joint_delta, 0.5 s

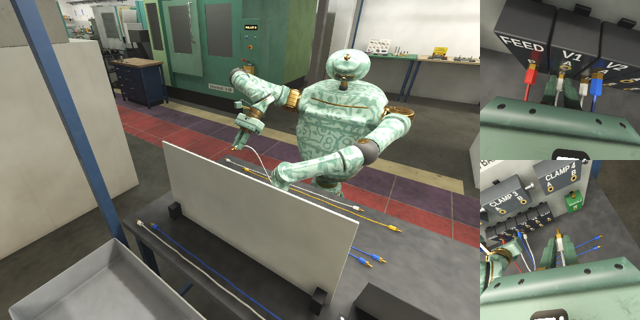R joints 133 44 -112 112 -132 88 -125, 572 -224 274, 64 -12 -76, -19 -98 -1, 15. L joints 95 -5 -106 47 -138 65 -129, 713 -9 68, 65 1 -76, 1 -100 -1, 15. Torso joints 305. Base. Camera 1211 276 701, -68 -52 -52, -60 80 -1

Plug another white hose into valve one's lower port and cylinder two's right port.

R500500500500500500500485 L500500499503498502503512 B499500500
